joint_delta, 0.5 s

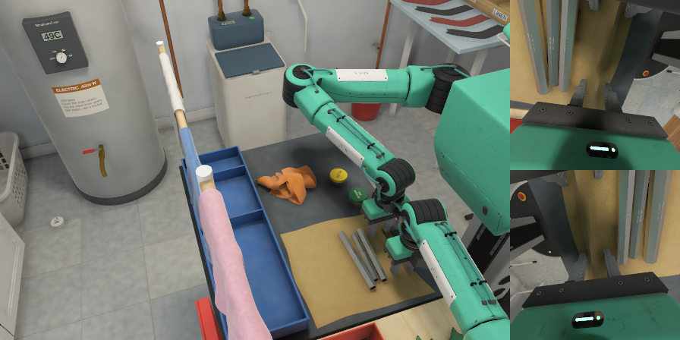R joints 94 21 -98 129 89 -83 18, 360 -18 13, 0 0 -100, 100 0 0, 34. L joints 89 36 -94 136 86 -87 9, 363 102 13, 0 -1 -100, -100 2 0, 33. Torso joints 487. Base. Camera 831 517 923, -17 -68 -71, -95 29 -5

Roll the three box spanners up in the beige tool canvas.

R498502498492498500490486 L498501498489499501488488 B500500500
